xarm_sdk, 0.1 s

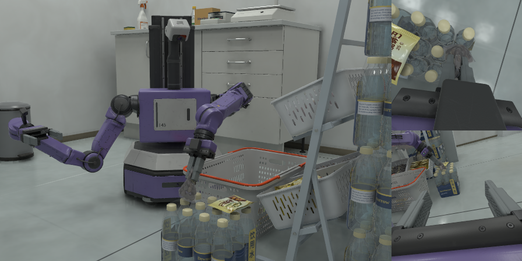R 425 -502 374, 70 71 -7, 71 -71 -4, 94. L 723 14 298, 41 -32 -85, -63 -78 -1, 12. Camera 1914 -118 665, -98 12 -18, 12 99 0
right.set_servo_cartesian([425.1, -502.3, 373.6, -149.2, -85.4, 14.2])
right.set_gripper_position(850)
left.set_servo_cartesian([723.0, 13.6, 298.0, -179.4, -31.3, -39.4])
left.set_gripper_position(108)

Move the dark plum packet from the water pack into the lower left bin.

left.set_servo_cartesian([717.0, 27.4, 307.4, -179.8, -35.1, -37.0])
left.set_gripper_position(99)
